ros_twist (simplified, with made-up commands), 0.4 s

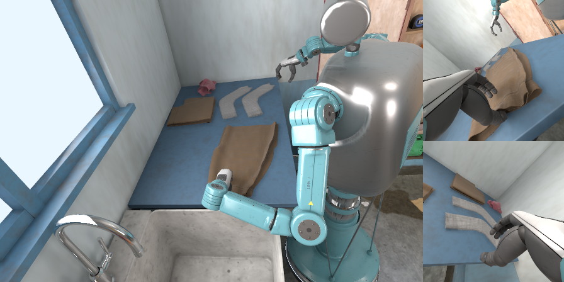R 461 -293 1023, 18 2 -98, 98 9 18, 45, tips 15 17 124, 21 77 125, 4 77 125. L 314 361 880, 21 -29 -93, -55 75 -35, 45, tips 15 -17 124, 21 -77 126, 4 -77 125. Base. Camera -192 803 1634, 62 -50 -61, -71 -68 -17

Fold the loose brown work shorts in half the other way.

right_twist: {linear: {x: 0.000, y: 0.000, z: 0.000}, angular: {x: 0.00, y: 0.00, z: 0.00}}
right_gripper: {position: 0.045}
right_thumb: {thumb_x: 0.000, thumb_y: 0.000, thumb_z: 0.000}
right_index: {index_x: 0.000, index_y: 0.000, index_z: 0.000}
right_middle: {middle_x: 0.000, middle_y: 0.000, middle_z: 0.000}
left_twist: {linear: {x: -0.001, y: 0.002, z: 0.003}, angular: {x: 0.01, y: 0.00, z: 0.00}}
left_gripper: {position: 0.045}
left_thumb: {thumb_x: 0.000, thumb_y: 0.000, thumb_z: 0.000}
left_index: {index_x: 0.000, index_y: 0.000, index_z: 0.000}
left_middle: {middle_x: 0.000, middle_y: 0.000, middle_z: 0.000}
cmd_vel: {linear: {x: 0.000, y: 0.000}, angular: {z: 0.000}}
